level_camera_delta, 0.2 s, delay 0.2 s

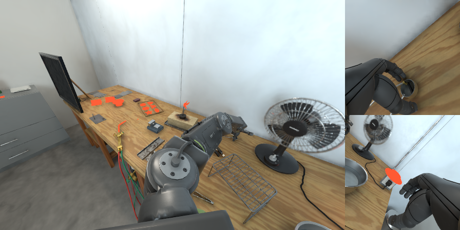R 487 361 -212, 24 94 25, 64 -35 68, 46, tips 13 10 105, 18 68 105, 3 69 105, -11 69 102, -23 71 92. L 444 585 608, 0 100 0, -53 0 -85, 52, tips 13 -7 105, 20 -71 106, 6 -72 105, -9 -34 55, -18 -33 50. Base. Head 83 33. Camera 1382, 0 54 84, 100 0 0

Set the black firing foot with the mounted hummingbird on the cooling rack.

R500500500500500500501t499499500i500500500m500500500r500500500l500500500 L495453494500500500501t500500500i500500500m500500500r500500500l500500499 B500500500
